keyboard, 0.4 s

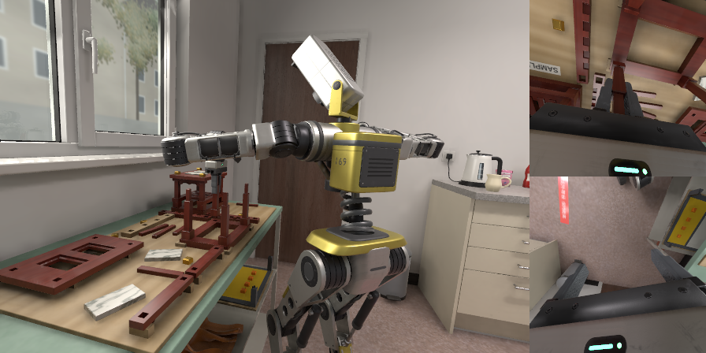R 458 112 1208, 0 100 0, -98 0 -21, 110. L -189 197 1007, 0 100 0, -24 0 -97, 19. Base. Camera 357, 1 13 99, 100 -5 0

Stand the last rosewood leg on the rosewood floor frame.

L> f4 s1 x19
